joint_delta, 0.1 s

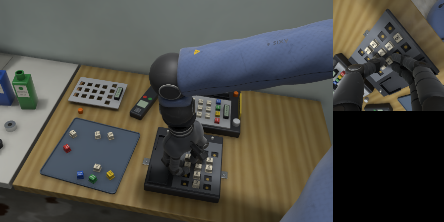R joints 117 28 -120 131 -73 -3 49, 612 -149 61, 20 -15 -97, -72 65 -25, 15, tips 0 -19 177, 15 17 178, -15 19 178. Torso joints 577. Base. Camera 63 -184 806, 69 13 -71, 25 -97 6

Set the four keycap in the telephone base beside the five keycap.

R500500500500500500500501t500499500i500503500m500500499
